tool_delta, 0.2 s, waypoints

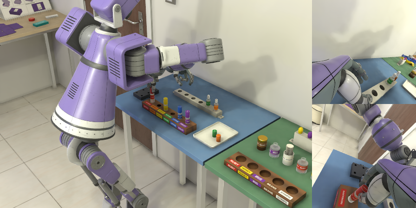R -50 944 1742, 0 100 0, -32 0 95, 11, tips 14 35 123, 24 61 125, 6 61 124, -10 43 55. L 120 967 1843, 23 53 -81, -96 0 -28, 34, tips 15 -22 124, 24 -71 126, 6 -72 126, -10 -40 66. Base. Camera 1868, -2 51 86, 100 3 0

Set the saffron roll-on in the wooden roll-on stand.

R500500506500500500489t502517494i497488495m500495498r500500500 L500500500500500500501t500500500i500500500m500500500r500500499 B500500500
